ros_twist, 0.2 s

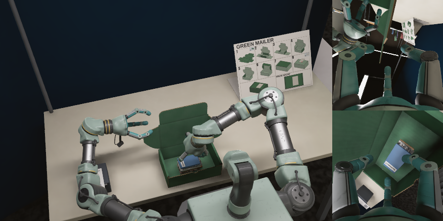R 482 2 117, 43 9 -90, -90 4 -42, 73, tips 0 -45 146, 38 23 146, -39 23 146. L 584 152 246, -2 -98 -18, 71 11 -70, 69, tips 0 42 147, 36 -21 146, -37 -21 146. Base. Camera -507 337 1409, 69 -17 -70, -28 -96 -4

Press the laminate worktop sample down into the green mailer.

right_twist: {linear: {x: -0.002, y: 0.003, z: -0.107}, angular: {x: -0.01, y: 0.01, z: 0.04}}
right_gripper: {position: 0.053}
right_thumb: {thumb_x: 0.000, thumb_y: 0.037, thumb_z: 0.000}
right_index: {index_x: -0.031, index_y: -0.019, index_z: 0.000}
right_middle: {middle_x: 0.031, middle_y: -0.019, middle_z: 0.000}
left_twist: {linear: {x: -0.008, y: -0.148, z: 0.001}, angular: {x: 0.00, y: -0.16, z: 0.00}}
left_gripper: {position: 0.069}
left_thumb: {thumb_x: 0.000, thumb_y: 0.000, thumb_z: 0.000}
left_index: {index_x: 0.000, index_y: 0.000, index_z: 0.000}
left_middle: {middle_x: 0.000, middle_y: 0.000, middle_z: 0.000}
cmd_vel: {linear: {x: 0.000, y: 0.000}, angular: {z: 0.00}}
